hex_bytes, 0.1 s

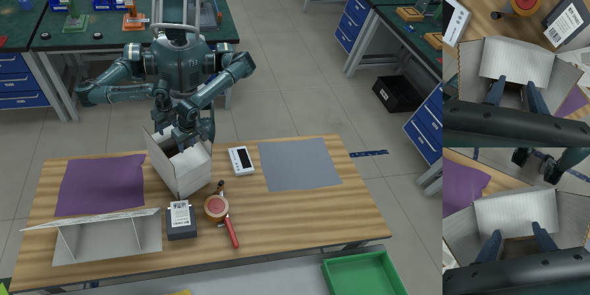R -184 917 812, 2 100 -4, 73 1 69, 60. L -93 890 693, -5 100 2, -77 -3 -63, 40. Base. Camera 1167, 4 79 61, 100 -5 0

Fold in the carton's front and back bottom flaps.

7F27FC7F47E681478B1857FA7EE7377B17F6804FF2800800800
